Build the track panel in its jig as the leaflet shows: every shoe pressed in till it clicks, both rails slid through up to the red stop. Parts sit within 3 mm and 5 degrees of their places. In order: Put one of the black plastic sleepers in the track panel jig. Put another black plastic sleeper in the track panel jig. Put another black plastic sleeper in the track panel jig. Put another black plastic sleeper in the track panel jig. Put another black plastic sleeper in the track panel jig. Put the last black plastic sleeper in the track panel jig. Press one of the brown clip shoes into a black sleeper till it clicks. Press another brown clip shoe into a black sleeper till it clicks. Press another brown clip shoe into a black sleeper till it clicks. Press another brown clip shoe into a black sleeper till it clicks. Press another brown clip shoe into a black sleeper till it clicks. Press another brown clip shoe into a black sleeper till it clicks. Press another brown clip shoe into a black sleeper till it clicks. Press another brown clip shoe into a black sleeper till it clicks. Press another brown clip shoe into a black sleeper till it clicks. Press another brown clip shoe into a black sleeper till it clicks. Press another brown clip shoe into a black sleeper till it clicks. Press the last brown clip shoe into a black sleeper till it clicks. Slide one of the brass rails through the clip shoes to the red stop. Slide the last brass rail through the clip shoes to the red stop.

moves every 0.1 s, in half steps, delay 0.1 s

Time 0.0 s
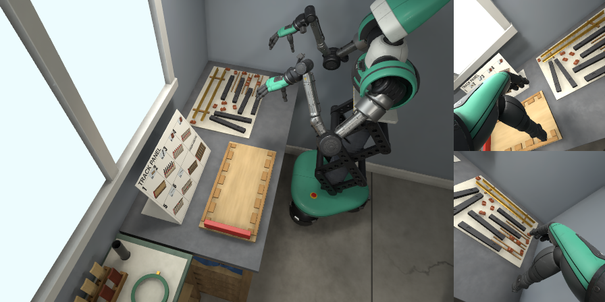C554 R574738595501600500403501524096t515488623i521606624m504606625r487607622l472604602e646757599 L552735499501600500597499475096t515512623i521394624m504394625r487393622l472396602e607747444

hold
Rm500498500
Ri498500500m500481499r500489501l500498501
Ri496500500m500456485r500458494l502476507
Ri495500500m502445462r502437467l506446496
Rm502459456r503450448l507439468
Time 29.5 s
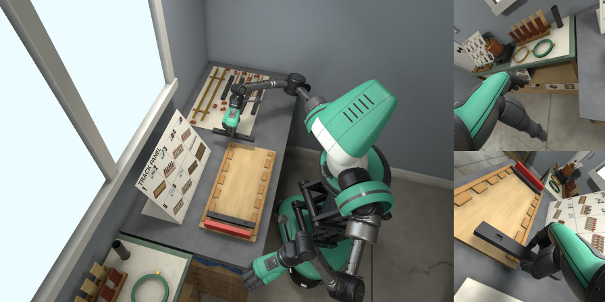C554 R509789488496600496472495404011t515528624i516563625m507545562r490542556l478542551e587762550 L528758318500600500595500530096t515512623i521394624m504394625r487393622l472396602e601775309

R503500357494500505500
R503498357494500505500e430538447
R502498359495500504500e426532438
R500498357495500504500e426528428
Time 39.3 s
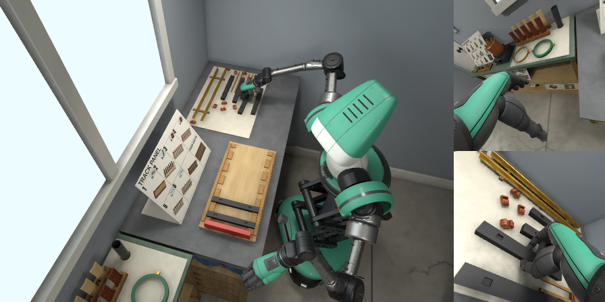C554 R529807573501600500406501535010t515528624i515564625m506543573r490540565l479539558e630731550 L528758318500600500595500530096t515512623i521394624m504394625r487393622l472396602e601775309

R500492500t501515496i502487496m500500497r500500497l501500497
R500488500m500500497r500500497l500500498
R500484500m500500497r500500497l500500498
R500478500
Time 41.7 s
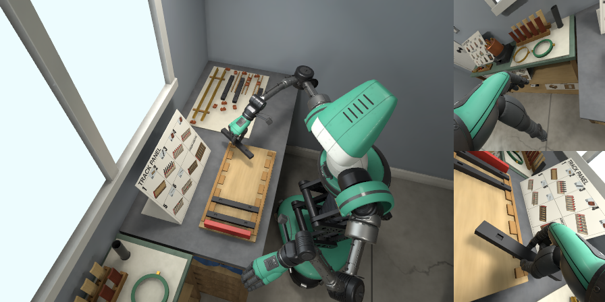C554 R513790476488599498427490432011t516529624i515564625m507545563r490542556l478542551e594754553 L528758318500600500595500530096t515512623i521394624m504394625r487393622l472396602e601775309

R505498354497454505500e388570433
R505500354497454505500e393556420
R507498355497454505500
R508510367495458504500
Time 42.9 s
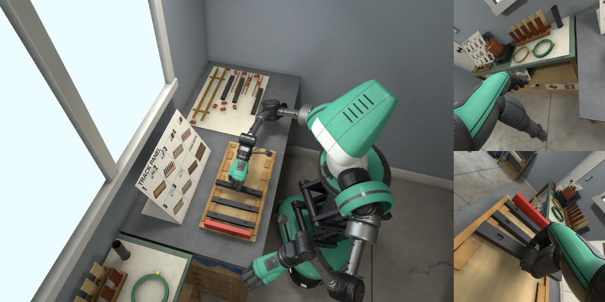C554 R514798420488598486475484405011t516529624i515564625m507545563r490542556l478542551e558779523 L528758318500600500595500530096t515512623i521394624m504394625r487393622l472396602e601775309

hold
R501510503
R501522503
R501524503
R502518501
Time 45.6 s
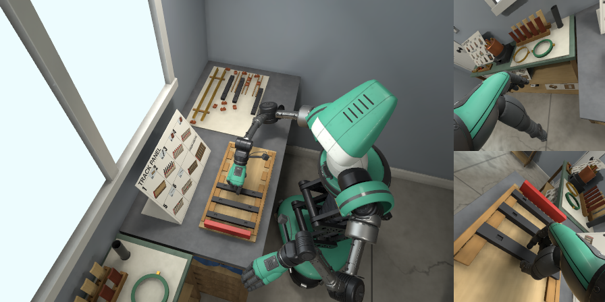C554 R515803422500600501471501404018t515525624i515571625m507545564r490541557l478541551e554778518 L528758318500600500595500530096t515512623i521394624m504394625r487393622l472396602e601775309

R503448517m500499507r500499504
R505438542500506500500m500500506r500500503l500500502
R508440571500516500500r500500502l500500502
R507462607500530500500r500500502
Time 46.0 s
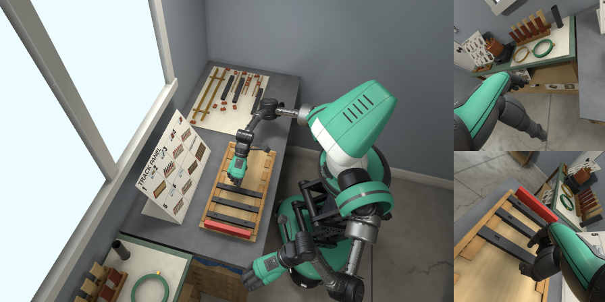C554 R516793427500600501469501405021t515522624i515572625m507543573r490540562l478540556e554774520 L528758318500600500595500530096t515512623i521394624m504394625r487393622l472396602e601775309

R506484633500538500500t500499500r500500502
R509500647501544498500m499500501r500500502l500500502
R511500648501544498500r500500502
R514500647501544498500
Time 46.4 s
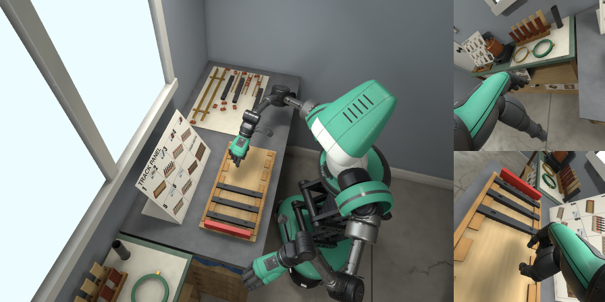C554 R517789453500600501445501417022t515522624i515572625m506544574r490540565l478539559e569769539 L528758319500600500595500530096t515512623i521394624m504394625r487393622l472396602e601775309

R514500647500544500500r500500501
R517500645500546500500
R522500646501546498500e648394528
R525498645501544498500e641408506
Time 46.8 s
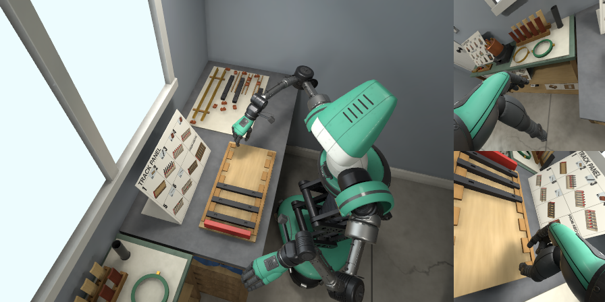C554 R520789483500600501421500438022t515521624i515572625m506543574r490540566l478539559e597752554 L528758318500600500595500530096t515512623i521394624m504394625r487393622l472396602e601775309

R526498646500544500500e630426490
R530500644500546500500e618440479
R535500645501546498500
R539500642501546498500
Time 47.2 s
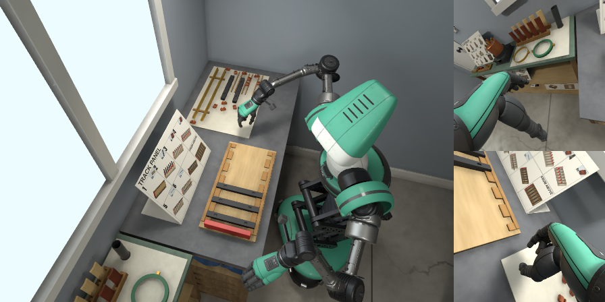C554 R526789512500600500406500466022t515521624i515572625m506543574r490540566l478539559e624736553 L528758318500600500595500530096t515512623i521394624m504394625r487393622l472396602e601775309

R540500641503544499500
R542500640502544501500
R545498640502546501500
R548498639501546498500
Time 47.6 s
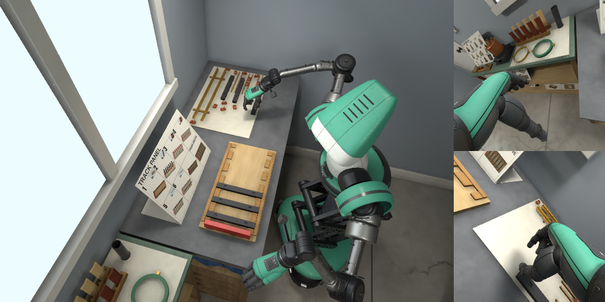C554 R535789540500600500400500496022t515521624i515572625m506543574r490540566l478539559e641730546 L528758318500600500595500530096t515512623i521394624m504394625r487393622l472396602e601775309

R549500635501544498500
R543514619501536498500
R532526595502528501500
R519532561
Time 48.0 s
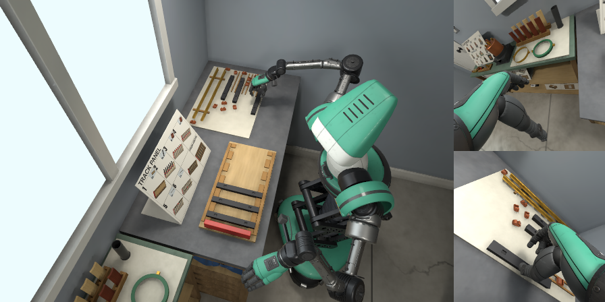C554 R544791566501600500403501525022t515521624i515572625m506543574r490540566l478539559e648727542 L529758318500600500595500530096t515512623i521394624m504394625r487393622l472396602e601775309

R509530533501506498500
R502518511
hold
R500500500
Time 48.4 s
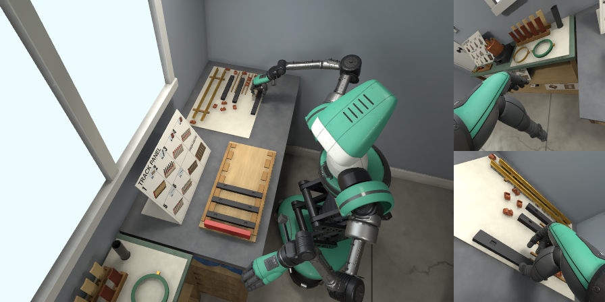C554 R546796572501600500404501529022t515521624i515572625m506543574r490540566l478539559e647728542 L528758318500600500595500530096t515512623i521394624m504394625r487393622l472396602e601775309

hold
hold
R498514499
R498530499
R499538497
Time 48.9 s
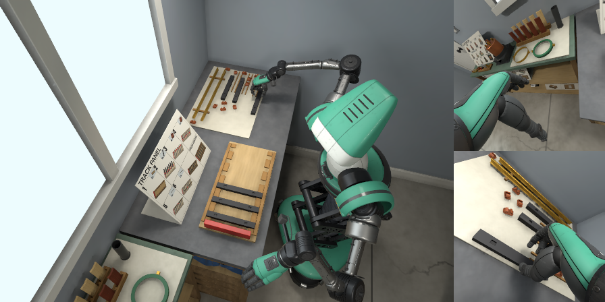C554 R546798572501600501404501529022t515521624i515572625m506543574r490540566l478539559e647728543 L528758318500600500595500530096t515512623i521394624m504394625r487393622l472396602e601775309

R500538500501500503500
R500534500
R500528500
R500520500
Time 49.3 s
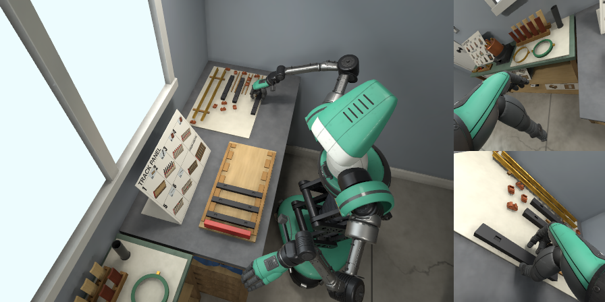C554 R546805572500600501404500529022t515521624i515572625m506543574r490540566l478539559e646729544 L528758318500600500595500530096t515512623i521394624m504394625r487393622l472396602e601775309

R500512500
R500506500
hold
hold
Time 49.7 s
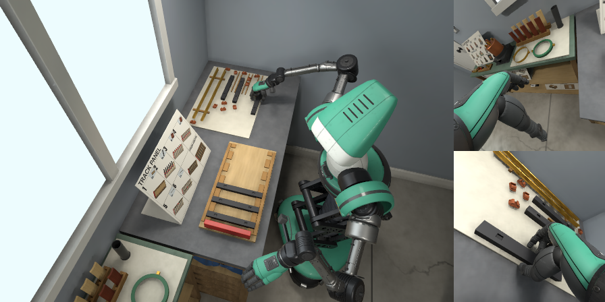C554 R546808572500600501404500529022t515521624i515572625m506543574r490540566l478539559e645729544 L528758318500600500595500530096t515512623i521394624m504394625r487393622l472396602e601775309

hold
Rt500504501i500495500
hold
Rt500504500i500495500
Rt500506500i500495500
Ri500495500
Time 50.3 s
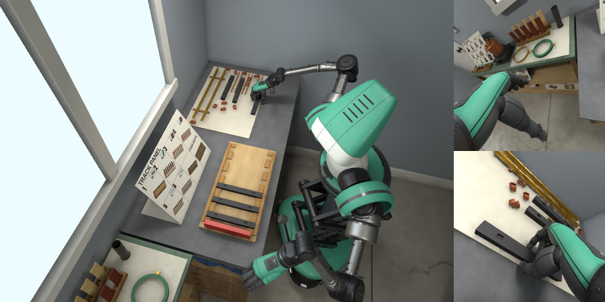C554 R546808572500600501404500529016t515525625i515568626m506543574r490540566l478539559e645729544 L528758318500600500595500530096t515512623i521394624m504394625r487393622l472396602e601775309

Rt500505500i500494500
Rt500502499i500497499
Rt501507498i501492498m500500499r500500499l501500499
Rt501513496i502487496m500500497r500500497l501500497
Rt501515496i502486496
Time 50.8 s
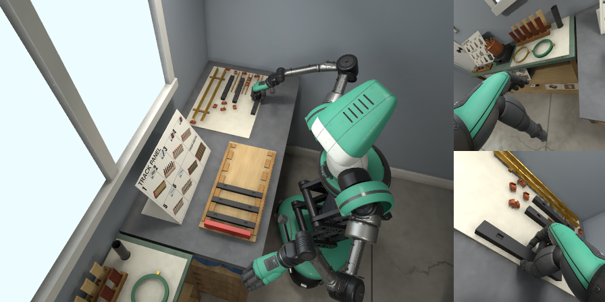C554 R546808572500600501404500529011t515528624i515564626m506544574r490540565l479539559e645729544 L528758318500600500595500530096t515512623i521394624m504394625r487393622l472396602e601775309

R500496500t501515496i502486496m500500497r500500497
R500492500m500500497r500500497l500500498
R500488500m500500497l501500498
R500484500m500500497r500500497l501501498
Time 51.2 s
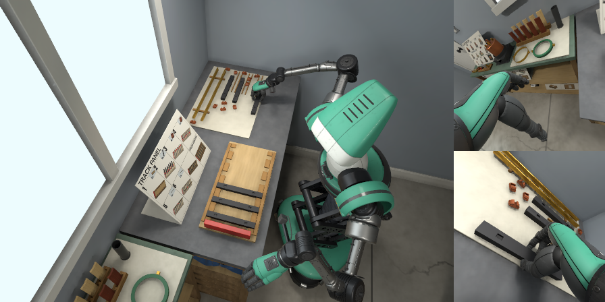C554 R546807572500600501404500529010t515529624i516564626m506544570r490540561l479540555e645729544 L528758318500600500595500530096t515512623i521394624m504394625r487393622l472396602e601775309

R502478501m500500497r500500497l500501498
R502474501
R501466496m500500497r500501498l500500498
R500454490
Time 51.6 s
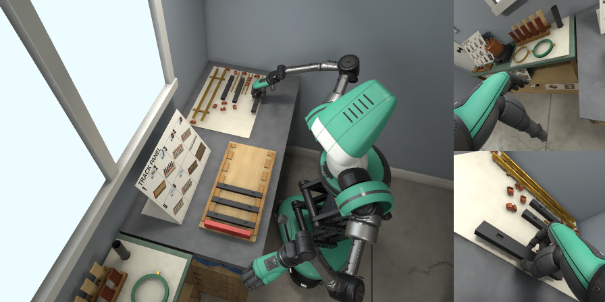C554 R546802572500600501404500529010t515529624i516564626m506544566r491540558l479540553e646729543 L528758318500600500595500530096t515512623i521394624m504394625r487393622l472396602e601775309

R494444474500494500500m500500497l500501498
R483438450500486500500t502515496m500501498r499501499
R471448418502474501500
R460472388502460504500
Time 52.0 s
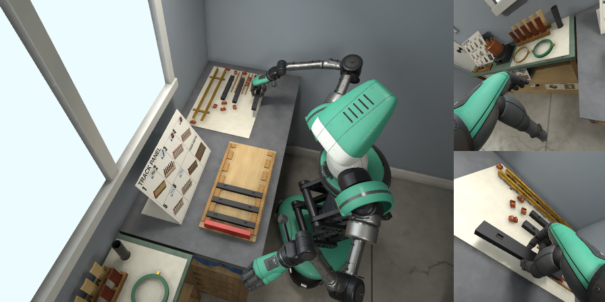C554 R543791565500600501403499523010t515529624i515564626m506544563r490541557l478541551e648727542 L529758318500600500595500530096t515512623i521394624m504394625r487393622l472396602e601775309

R454492369502450504500r500502499e479524520
R454500362501448506500e468528526
R456500361501448506500e458526530
R459498361500448507500e447524532
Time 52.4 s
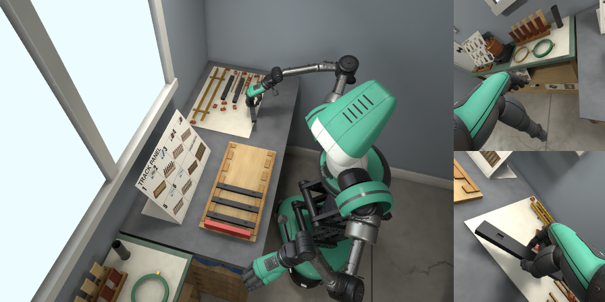C554 R534789539496600502401496490010t515529624i515564626m506545563r490543556l478541551e644730545 L528758318500600500595500530096t515512623i521394624m504394625r487393622l472396602e601775308

R462500360500446507500e437528532
R466500358500446507500e425532531
R471502357500448507500
R476498358498448506500
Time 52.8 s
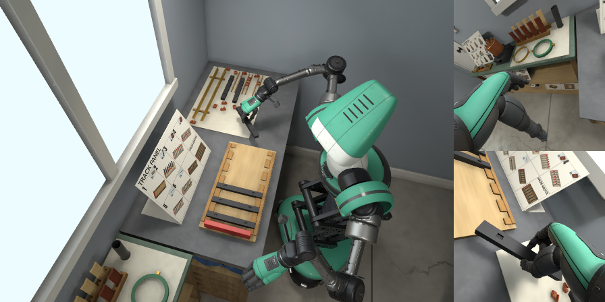C554 R526789511491600501411493454010t515529624i515564626m506545563r490543556l478541551e632736551 L528758318500600500595500530096t515512623i521394624m504394625r487393622l472396602e601775309

R481500357498448506500
R483500358497448505500
R487500356495450507500
R489498357495450507500
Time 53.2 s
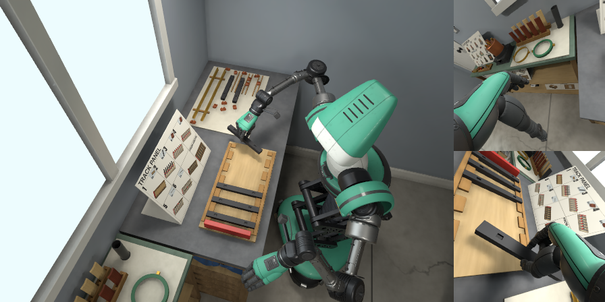C554 R522789482488599496434489426010t515529624i515564626m506545563r490543556l478541551e611744555 L528758318500600500595500530096t515512623i521394624m504394625r487393622l472396602e601775309

R494498356495450507500
R496498357497450505500
R497510370497456505500e382562442
R496528393495468504500
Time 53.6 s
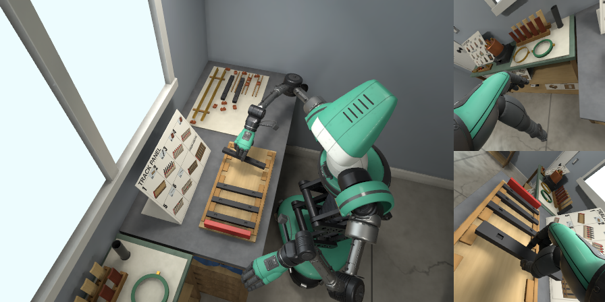C554 R521789453487599490464485408010t515529624i515564626m506545563r490543556l478541551e584760550 L528758318500600500595500530096t515512623i521394624m504394625r487393622l472396602e601775309

R497540426496480502500
R498538457
R498528482
hold
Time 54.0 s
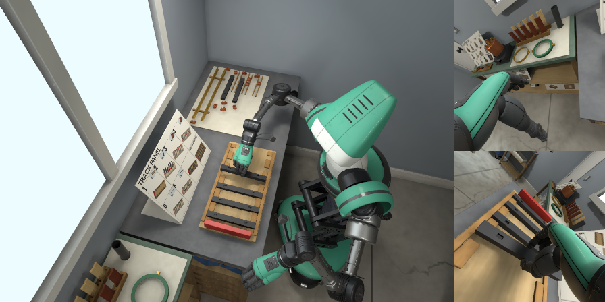C554 R520797439488598486475484404010t515529624i515564626m506545563r490543556l478541551e571768541 L528758318500600500595500530096t515512623i521394624m504394625r487393622l472396602e601775308

hold
hold
hold
R499512502497500501500
R498522503496500499500
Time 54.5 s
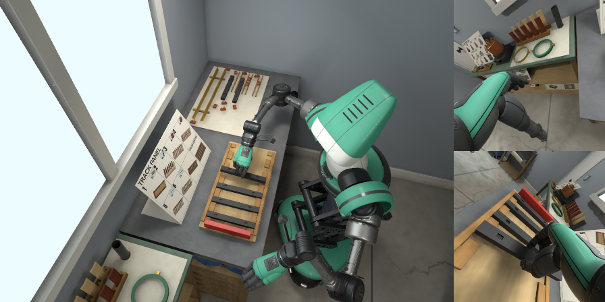C554 R520798439487598486475483405010t515529624i515564626m506545563r490543556l478541551e571769541 L528758318500600500595500530096t515512623i521394624m504394625r487393622l472396602e601775308

R498524503
R500516500
R506510499
R510506500499500497500
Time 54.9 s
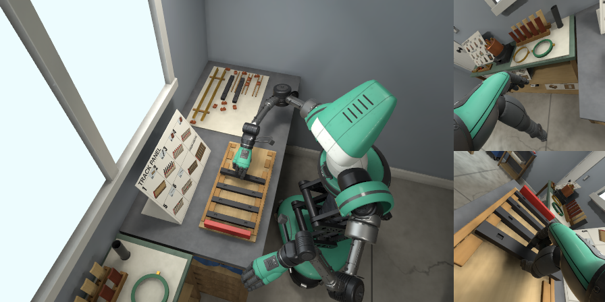C554 R519802439488598484475482405010t515529624i515564626m506545563r490543556l478541551e572770541 L528758318500600500595500530096t515512623i521394624m504394625r487393622l472396602e601775308

R504508501497500491500
R499510502496500485500
R500510507497500486500
R503504514503502492500
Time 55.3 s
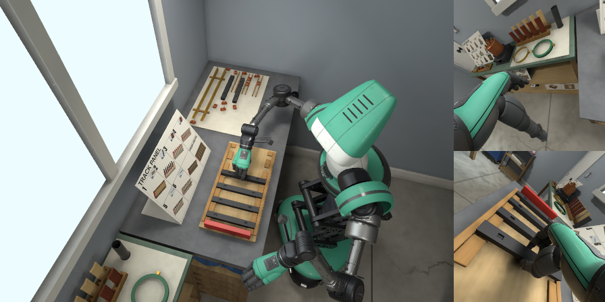C554 R520804439495598482474481405010t515529624i515564626m506545563r490543556l478541551e572771541 L528758318500600500595500530096t515512623i521394624m504394625r487393622l472396602e601775308

R502504508516502494500
R499504497526502494500
R497504493524500492500t501511497i502483495
R497504493517500497500
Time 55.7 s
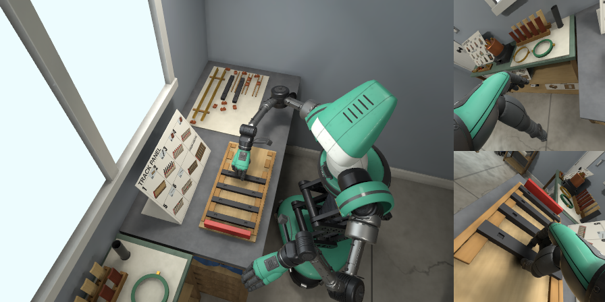C554 R520805440499600493472493404009t515531624i515566626m506545563r490543556l478541551e569771539 L528758318500600500595500530096t515512623i521394624m504394625r487393622l472396602e601775308

R499502497508500498500
R500500500
hold
hold
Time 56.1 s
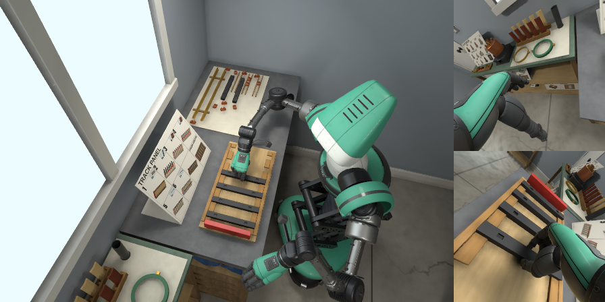C554 R520806440501600499472499404010t515530624i515565626m506545563r490543556l478541551e566771536 L528758318500600500595500530096t515512623i521394624m504394625r487393622l472396602e601775308

Rt501507498i501492498
R500498500t499500500i500500501
R500496500t500499500i500501500
Rt500498500i500501500
R500494500t500498500i500502499
R500490500t500498500
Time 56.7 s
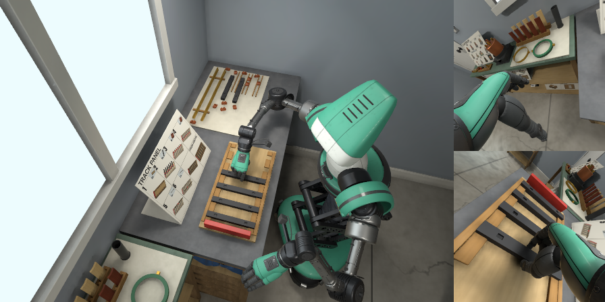C554 R520805440501600499472499404013t515528624i515567626m506545563r490543556l478541551e566771536 L528758318500600500595500530096t515512623i521394624m504394625r487393622l472396602e601775308

R502484501t500494500i500506500m500499504r500498503l500500502
R502476501i500505500m500500506r500497504l500499503
R501462506i500503500m500500506r500499505l501498506
R502448516500502500500m500500506r500499503
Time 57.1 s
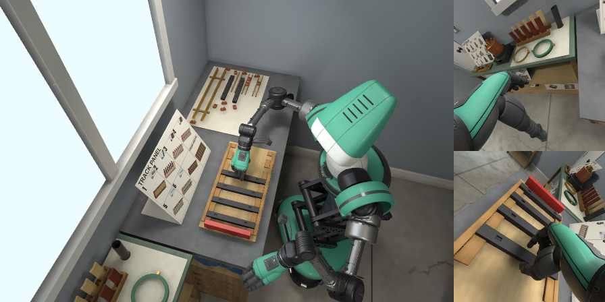C554 R520801440501600499472499404021t514523624i515573626m506544567r490541559l478541553e565770536 L528758318500600500595500530096t515512623i521394624m504394625r487393622l472396602e601775309

R500440543500508500500m500500502r500500502l500500503
R499442572500518500500m500500502r500500502l500500502e544460545
R501462609500530500500m500500502r500500502l500500502
R501484634500538500500r500500502
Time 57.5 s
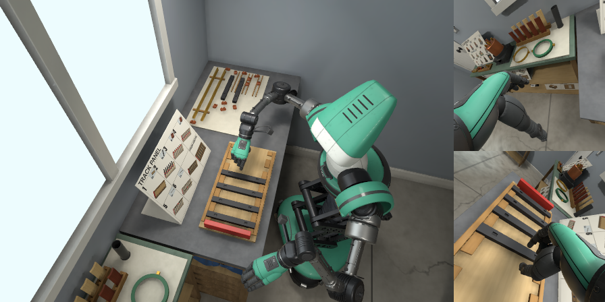C554 R520790450500600499464499407022t514522624i515573626m506544571r490541563l478540558e569765540 L528758318500600500595500530096t515512623i521394624m504394625r487393622l472396602e601775308

R501498648501542498500m500500502r500500502l500500501
R498500649501544498500m500500502r500500502
R498500649501544498500
R498498649502544501500r500500501
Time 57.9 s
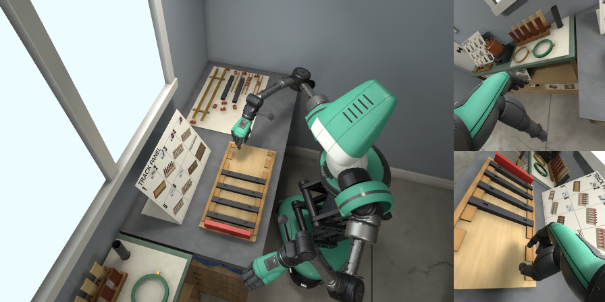C554 R520790480500600498438499421022t514522624i515573626m506544574r490541565l478540559e594754553 L528758318500600500595500530096t515512623i521394624m504394625r487393622l472396602e601775309

R498498649502544501500e606450507
R500500650501544498500
R498500649501544498500
R498500649501544498500
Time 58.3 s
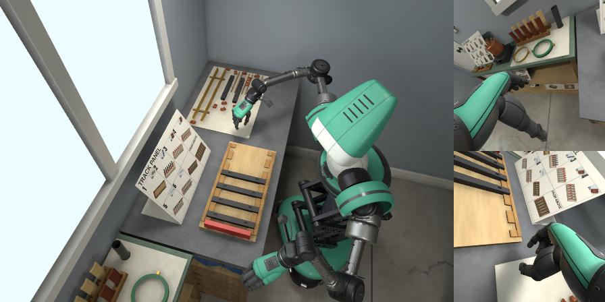C554 R520789510500600499417499444022t514522624i515573626m506544574r490541566l478540559e615743555 L529758318500600500595500530096t515512623i521394624m504394625r487393622l472396602e601775308

R499500647503544499500
R499500647503544499500
R499498647500544500500
R498498649500544500500
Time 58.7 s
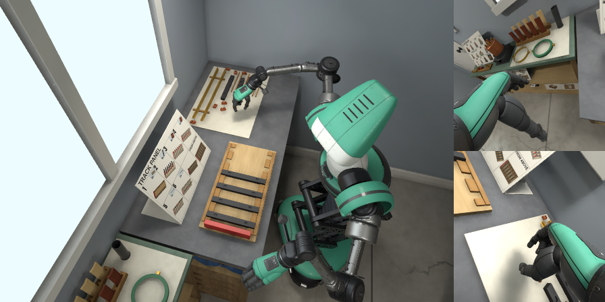C554 R520789540500600500404500472022t514522624i515573626m506544574r490541566l478540559e625739553 L528758318500600500595500530096t515512623i521394624m504394625r487393622l472396602e601775309

R498500649503544499500
R499502647503544499500
R499500647501546498500
R499502644501544498500
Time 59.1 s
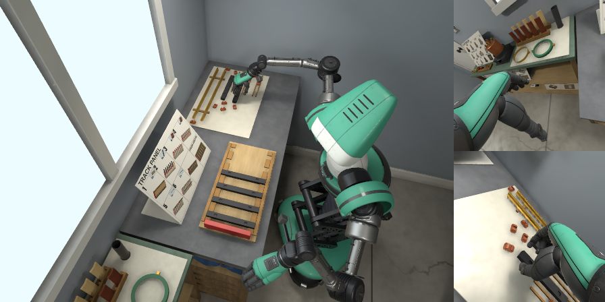C554 R520789570500600500400500502022t514522624i515573626m506544574r490541566l478540559e626737553 L528758318500600500595500530096t515512623i521394624m504394625r487393622l472396602e601775309

R497514626503536499500
R496526601502526501500
R498534564502516501500
R499532533
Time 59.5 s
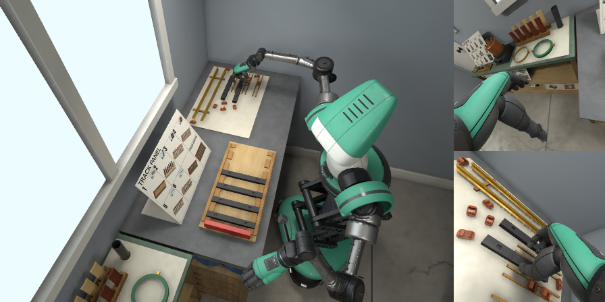C554 R520792594500600500403500525022t514522624i515573626m506544574r490541566l478540559e620739554 L528758318500600500595500530096t515512623i521394624m504394625r487393622l472396602e601775309

R498520511
hold
hold
hold
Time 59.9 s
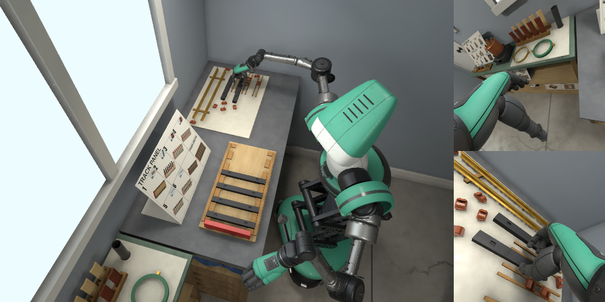C554 R519796596500600500404500527022t514522624i515573626m506544574r490541566l478540559e618741555 L528758318500600500595500530096t515512623i521394624m504394625r487393622l472396602e601775309

hold
R500514500t500503500i500496500
R501530498t501504499i501495499
R499540497501500498500t501509498i501491498m500500498r500500498l501500499
R499538497t500501500i500498500m500500501r500500501l501499501
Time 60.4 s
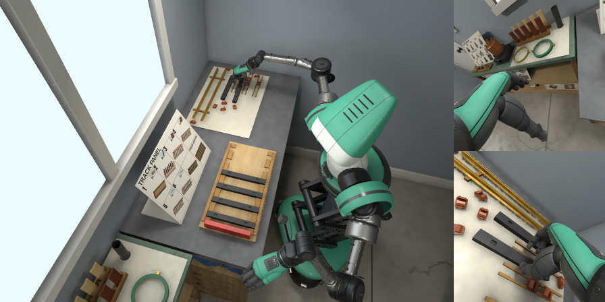C554 R519799596500600500404500527018t515524624i515570626m506544574r490541566l478540559e618741555 L528758318500600500595500530096t515512623i521394624m504394625r487393622l472396602e601775309

R501534498t500504499i500495499m500500499r500500499l501500500
R500528500t500497501i499502501m500500501r500500501l500500501
R500520500
R500512500i500503501
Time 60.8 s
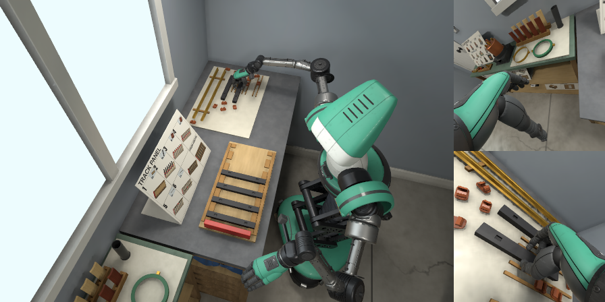C554 R519806596501600501404501527012t515528623i515565625m506544573r490540565l479539559e617742555 L528758318500600500595500530096t515512623i521394624m504394625r487393622l472396602e601775309

hold
R500510500t500498501i500503501
hold
Ri499504501
R500510500t500497501i499504500
Rt500504500i500496500
Ri500495500
Rt500505500i500497500
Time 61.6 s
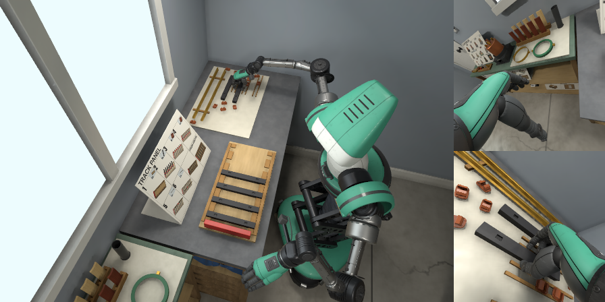C554 R519806596500600501404500527014t515527624i515568626m506544574r490540566l479539560e617742555 L529758318500600501595500530096t515512623i521394624m504394625r487393622l472396602e601775309

Rt500506499i500500499
R502508501
R500506500t500506500
R499500502
R499492502t500506500
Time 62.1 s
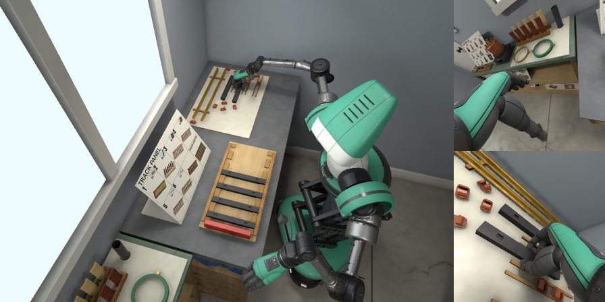C554 R520806596501600501404501527011t515529625i515568625m506544574r490540566l479539560e617742555 L529758318500600500595500530096t515512623i521394624m504394625r487393622l472396602e601775309

R499484502t500504498i500497499
R500476500t501508497i501490498m500500498r500500498l500500498
R501480498t501513495i502485496m500500497r500500497
R501488498t501514496i502485496m500500497l501500497
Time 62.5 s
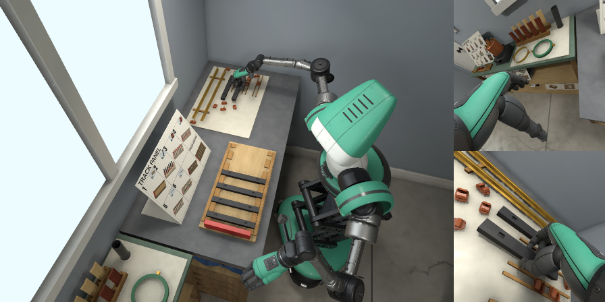C554 R519803596501600501404501527009t515532624i515567625m506544573r490540565l479539559e617742555 L528758318500600500595500530096t515512623i521394624m504394625r487393622l472396602e601775309

R500496500m500500497r500500497
Rm500500497r500500497l501501498
Rm500500497l500500498
R501496498m500500497r500500497l500500498
